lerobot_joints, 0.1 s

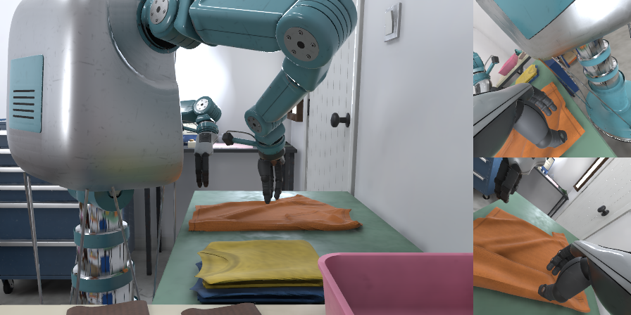R joints -6 85 -38 139 10 -39 59, 289 -284 864, 0 -2 -100, 91 42 -1, 32, tips 15 24 125, 21 70 125, 4 70 125. L joints 54 16 -76 97 82 -76 -62, 296 -30 863, 1 0 -100, 68 73 1, 42, tips 15 -18 124, 21 -75 126, 4 -76 125. Torso joints 347. Base. Camera -451 -872 1097, 72 68 -15, 69 -73 1
{"right_j1.pos": -6.2, "right_j2.pos": 85.3, "right_j3.pos": -38.4, "right_j4.pos": 139.3, "right_j5.pos": 10.1, "right_j6.pos": -39.4, "right_j7.pos": 59.2, "right_grip.pos": 33, "right_thumb_x.pos": 15.3, "right_thumb_y.pos": 23.7, "right_thumb_z.pos": 124.7, "right_index_x.pos": 21.2, "right_index_y.pos": 70.2, "right_index_z.pos": 125.2, "right_middle_x.pos": 4.1, "right_middle_y.pos": 70.5, "right_middle_z.pos": 125.3, "left_j1.pos": 53.6, "left_j2.pos": 16.1, "left_j3.pos": -75.7, "left_j4.pos": 97.2, "left_j5.pos": 82.1, "left_j6.pos": -76.1, "left_j7.pos": -61.6, "left_grip.pos": 44, "left_thumb_x.pos": 14.5, "left_thumb_y.pos": -18.2, "left_thumb_z.pos": 124.2, "left_index_x.pos": 21.4, "left_index_y.pos": -75.3, "left_index_z.pos": 125.8, "left_middle_x.pos": 4.2, "left_middle_y.pos": -75.5, "left_middle_z.pos": 125.4, "t1.pos": 347.5, "forward.pos": 0.0, "left.pos": 0.0, "turn_left.pos": 0.0}

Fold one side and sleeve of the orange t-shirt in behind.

{"right_j1.pos": 3.2, "right_j2.pos": 84.1, "right_j3.pos": -47.8, "right_j4.pos": 139.1, "right_j5.pos": 10.2, "right_j6.pos": -39.5, "right_j7.pos": 58.5, "right_grip.pos": 33, "right_thumb_x.pos": 15.4, "right_thumb_y.pos": 23.4, "right_thumb_z.pos": 124.8, "right_index_x.pos": 21.2, "right_index_y.pos": 70.5, "right_index_z.pos": 125.2, "right_middle_x.pos": 4.1, "right_middle_y.pos": 70.0, "right_middle_z.pos": 125.1, "left_j1.pos": 53.6, "left_j2.pos": 16.1, "left_j3.pos": -75.7, "left_j4.pos": 97.3, "left_j5.pos": 82.0, "left_j6.pos": -76.1, "left_j7.pos": -61.6, "left_grip.pos": 44, "left_thumb_x.pos": 14.7, "left_thumb_y.pos": -18.7, "left_thumb_z.pos": 124.2, "left_index_x.pos": 21.3, "left_index_y.pos": -74.6, "left_index_z.pos": 125.8, "left_middle_x.pos": 4.3, "left_middle_y.pos": -74.8, "left_middle_z.pos": 125.3, "t1.pos": 347.4, "forward.pos": 0.0, "left.pos": 0.0, "turn_left.pos": 0.0}
